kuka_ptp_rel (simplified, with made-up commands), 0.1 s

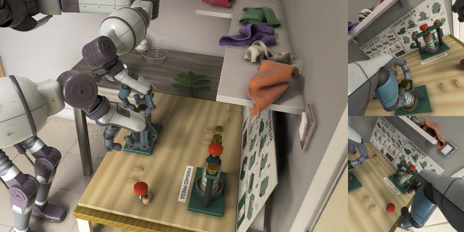R joints 104 70 -77 119 69 -60 32, 686 -276 231, 2 1 -100, 93 37 2, 29, tips 24 24 134, 25 92 135, 8 54 93. L joints 114 26 -95 122 51 -101 110, 624 -36 188, 2 2 -100, -96 -29 -2, 4, tips 10 -40 133, 40 -74 135, 9 -55 87. Torso joints 454. Base. Camera 936 -907 841, -16 80 -58, 97 24 6

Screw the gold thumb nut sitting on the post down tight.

R: PTP_REL {A1 0.00, A2 0.05, A3 0.01, A4 0.05, A5 0.01, A6 0.02, A7 0.00}
L: PTP_REL {A1 0.01, A2 -0.03, A3 0.01, A4 0.03, A5 0.00, A6 -0.05, A7 0.04}
L: GRIP(8.3)
L: SET_thumb({thumb_x 0.0, thumb_y 1.5, thumb_z 0.1})
L: SET_index({index_x -0.3, index_y -1.6, index_z 0.1})
